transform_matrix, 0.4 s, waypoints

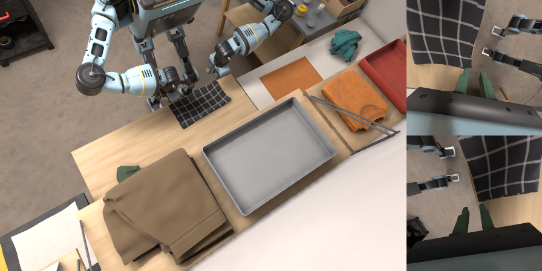R 366 -174 824, -9 -1 -100, 100 1 -9, 25. L 353 101 825, -9 0 -100, -100 -2 9, 25. Base. Camera 932 -454 1988, -25 26 -93, 51 86 10
right matrix: -0.010 0.996 -0.094 0.366 1.000 0.010 -0.006 -0.174 -0.005 -0.094 -0.996 0.824; gripper: 0.025
left matrix: 0.016 -0.995 -0.094 0.353 -1.000 -0.016 -0.005 0.101 0.003 0.094 -0.996 0.825; gripper: 0.025
base: 0.000 0.000 0.000

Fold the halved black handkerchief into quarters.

right matrix: -0.010 0.995 -0.095 0.367 1.000 0.009 -0.008 -0.172 -0.007 -0.095 -0.995 0.824
left matrix: 0.016 -0.995 -0.095 0.354 -1.000 -0.016 -0.007 0.103 0.006 0.095 -0.995 0.824
base: 0.028 0.043 -0.150
